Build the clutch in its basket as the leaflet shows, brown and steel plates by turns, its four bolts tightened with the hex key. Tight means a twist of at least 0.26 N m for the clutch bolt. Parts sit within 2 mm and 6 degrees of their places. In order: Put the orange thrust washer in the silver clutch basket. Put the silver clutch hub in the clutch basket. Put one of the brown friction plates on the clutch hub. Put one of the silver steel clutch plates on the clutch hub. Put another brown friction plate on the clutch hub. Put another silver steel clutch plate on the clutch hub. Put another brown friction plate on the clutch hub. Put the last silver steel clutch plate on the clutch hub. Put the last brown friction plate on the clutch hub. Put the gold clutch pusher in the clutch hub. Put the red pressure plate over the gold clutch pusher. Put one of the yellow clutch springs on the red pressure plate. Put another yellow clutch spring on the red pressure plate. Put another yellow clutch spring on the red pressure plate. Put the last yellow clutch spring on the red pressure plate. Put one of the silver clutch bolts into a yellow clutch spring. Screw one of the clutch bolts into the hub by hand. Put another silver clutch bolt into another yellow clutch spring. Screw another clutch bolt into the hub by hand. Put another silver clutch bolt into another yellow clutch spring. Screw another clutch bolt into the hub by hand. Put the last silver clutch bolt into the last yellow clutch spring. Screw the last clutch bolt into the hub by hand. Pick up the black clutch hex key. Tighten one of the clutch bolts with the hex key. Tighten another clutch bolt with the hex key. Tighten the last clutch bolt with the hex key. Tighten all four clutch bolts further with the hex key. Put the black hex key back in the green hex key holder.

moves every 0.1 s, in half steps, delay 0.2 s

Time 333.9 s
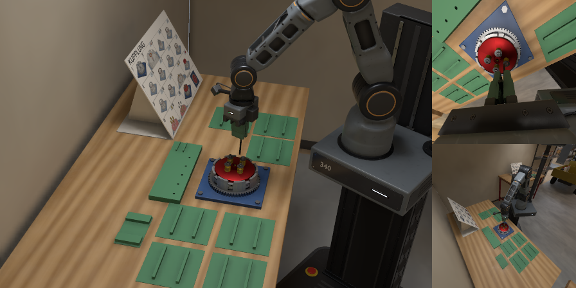C534 R523732602500600500544500590004e583624603

R478500501498412499500
R482500502497430501500
R489502502499450502500
R494500500500470500500
hold
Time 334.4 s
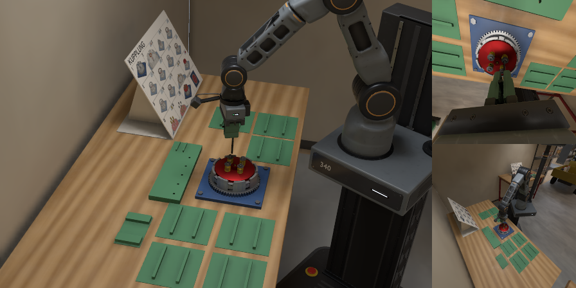C534 R518733603500600499478501598004e580625603

hold
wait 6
R499502502
R499506502500502500500
R499510502500506500500
R500510500500506500500
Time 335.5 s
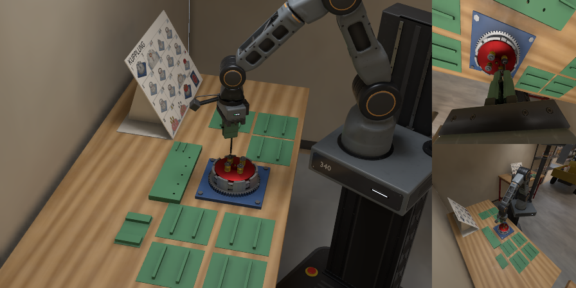C534 R517733603501600499470501595004e579626603

R500508500
R500508500
R500510500
hold
R500500500
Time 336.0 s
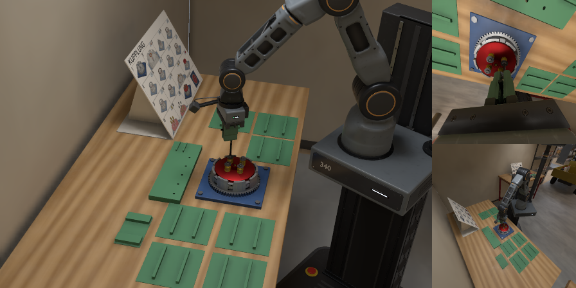C534 R517735603501600499473501596004e578626603

hold
R500500500
hold
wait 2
R500500500500518500500
R500500500502538501500
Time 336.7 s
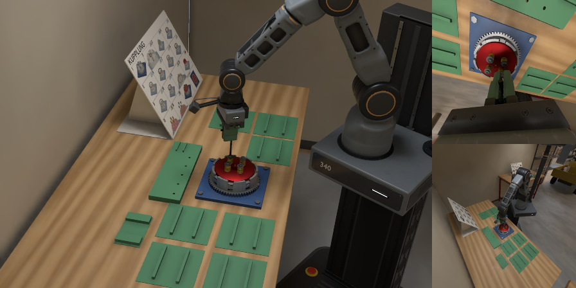C534 R517735603501600499473501596004e578626603

R500500500502544501500
R501500503500544500500
R501500504498544499500
R501500503500544500500
R500500500503544499500
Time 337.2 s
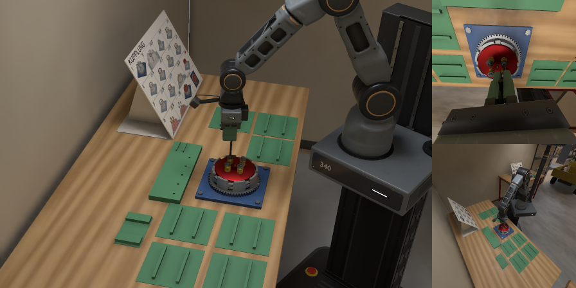C534 R517735603500600499507501600004e578626603

R499500502501544498500
R501500503500544500500
R501500503500544500500
R501500503500542500500
R499500502501544498500
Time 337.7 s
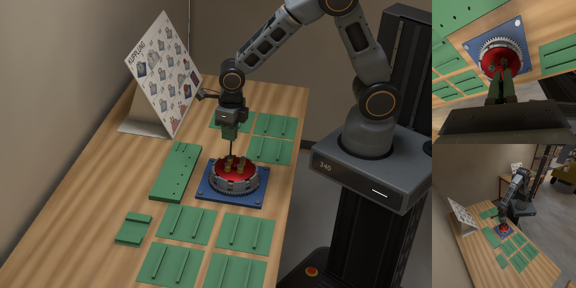C534 R517735604500600499548500588004e578626604

R502500501502544501500
R502500501502544501500
R502500501500546500500
R502500501500546500500
R502500501500546500500
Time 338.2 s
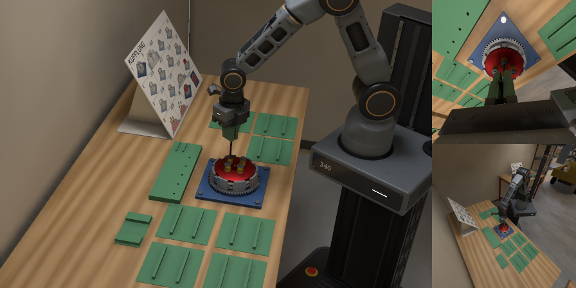C534 R518735604500600500576500565004e578626604

R500500500501544498500
R500500500501534498500
R500500500500522500500
R500500500500518500500
R500500500500518500500
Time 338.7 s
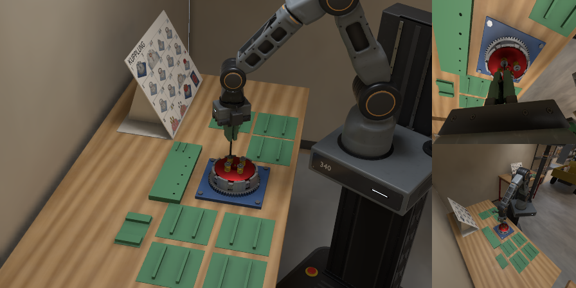C534 R518735604501600500595499530004e578626604

R500500500500518500500
R500500500500516500500
R500500500500516500500
R500500500500518500500
R500500500500518500500
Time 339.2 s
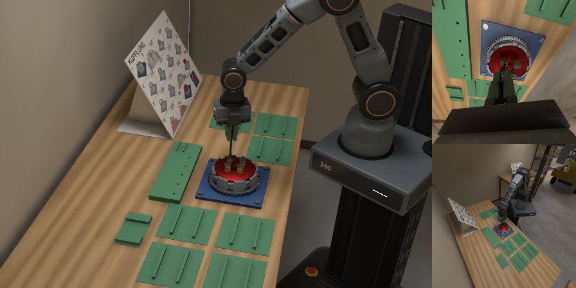C534 R518735604501600499599500517004e578626604

R500500500500518500500
R500500500500518500500
R501500498502518501500
R501500498502518501500
R500500500500518500500
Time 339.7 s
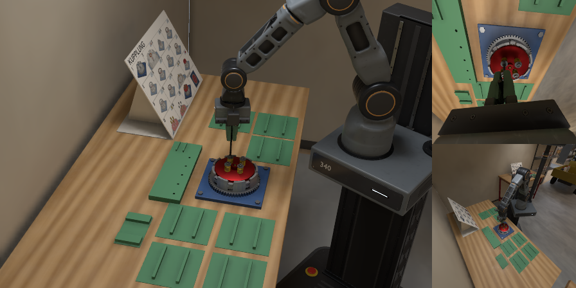C534 R518735604500600499600500502004e578626604

R500500500500518500500
R500500500500496500500
hold
hold
hold
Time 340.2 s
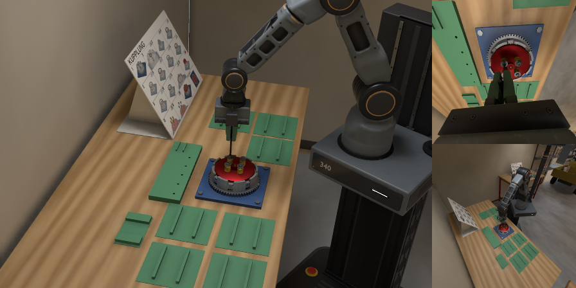C534 R518735604500600500600500497004e579626604

hold
R500500500500492500500
R498500499500486500500
R500500500500490500500
R500498500500496500500
R501488498
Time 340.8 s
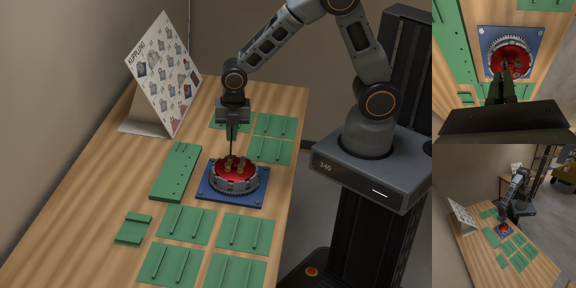C534 R518735604500600500600500502004e578626604

R501480496500494500500
R502484494500474500500
R503492491500450500500
R505498485500424500500
R508500484498408499500
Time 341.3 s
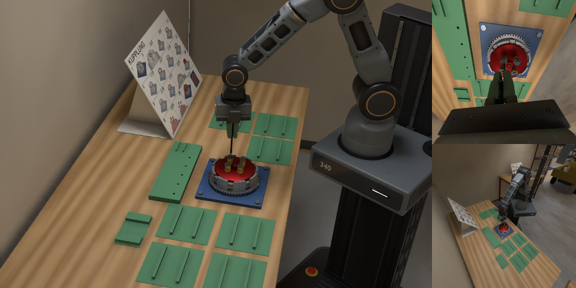C534 R519732604500600500599500513004e581625603

R511502483498402499500
R509502480498400499500
R510500478500398500500
R509500480500398500500
R509500482498398499500
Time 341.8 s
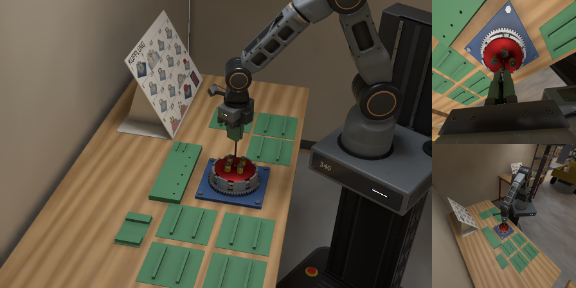C534 R521732598501600500548500588004e582624601

R509502482498400499500
R511502483497404501500
R511500483499410502500
R507500486500428500500
R504500489500450500500
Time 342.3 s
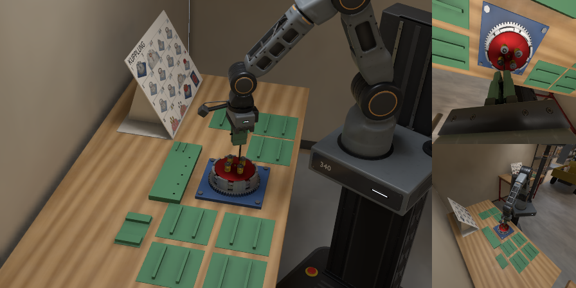C534 R523733594500600500465500594004e584624600

R502500494500474500500
hold
R500500500500498500500
hold
hold
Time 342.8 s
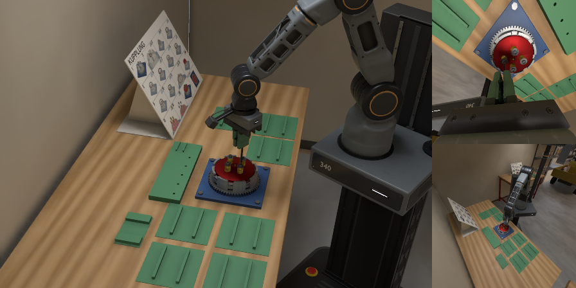C534 R525733591500600500431499573004e584623599

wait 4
R500502500500502500500
R500506500500504500500
R498510499500506500500
R498510499
R500508500
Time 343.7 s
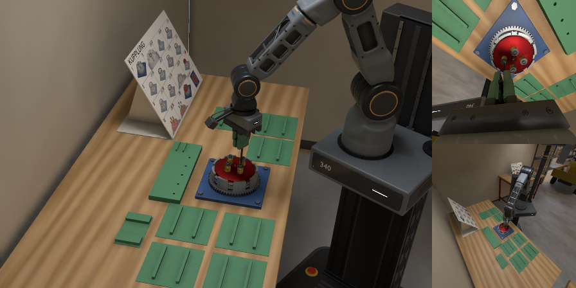C534 R525734591500600500432500574004e583624599

R500508500
R499510502
R500500500
hold
hold
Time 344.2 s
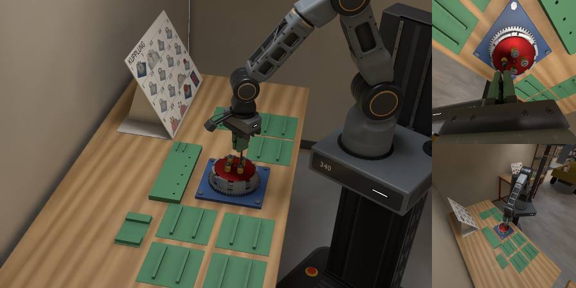C534 R524735591500600500433500574004e582624599

hold
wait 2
R499500502500504500500
R499500502500520500500
R499500502500536500500
R499500504500542500500
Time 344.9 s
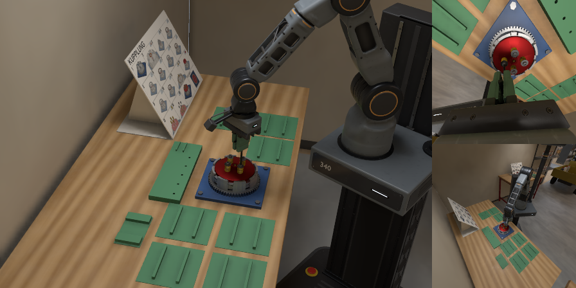C534 R524735591500600500436500576004e583624599

R499500504500544500500
R497500503501544498500
R497500501503542499500
R499500502502542501500
R501500503501544503500
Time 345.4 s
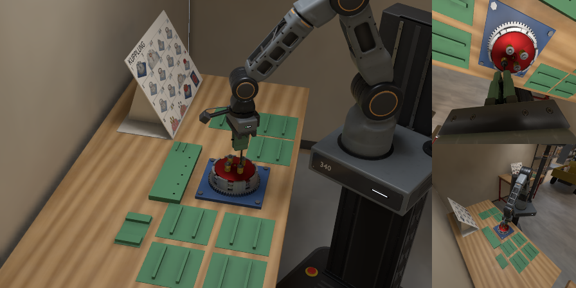C534 R524735592501600500471501596004e582624599

R499500504500544500500
R499500504500544500500
R499500502502544501500
R499500502502544501500
R499500502502544501500
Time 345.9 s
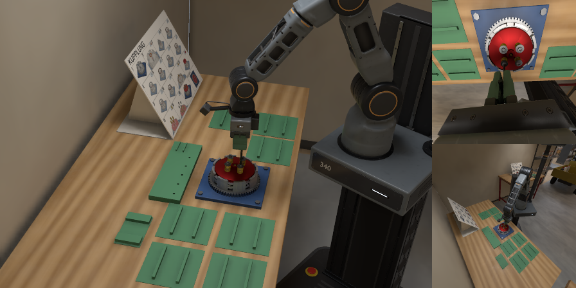C534 R524735592500600500516500599004e582624599

R499500502502544501500
R501500503501544503500
R501500503499542502500
R499500502500532500500
R500500500502522501500
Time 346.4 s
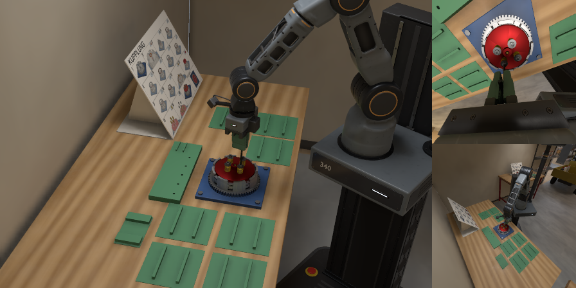C534 R524735593500600500550500586004e582624599

R500500500502518501500
R499500502500518500500
R499500502500518500500
R499500502502516501500
R499500502502516501500
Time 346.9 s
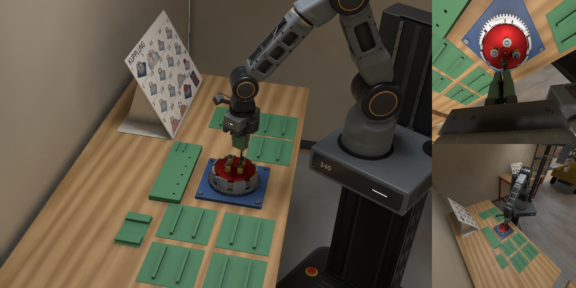C534 R524735593501600500567500574004e582624600

R500500500502518501500
R502500501501518503500
R501500503499516502500
R499500502500518500500
R499500502502518501500
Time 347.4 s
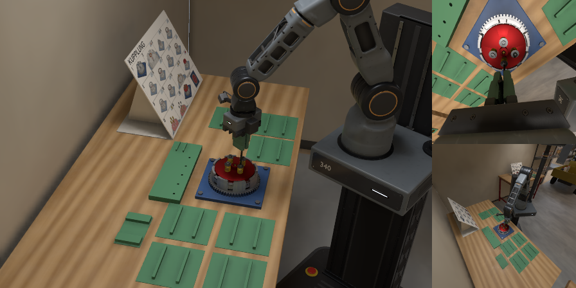C534 R525735593500600500575500566004e583624599

R499500502502518501500
R500500500502518501500
R500500500502518501500
R500500500502516501500
R499500502500518500500
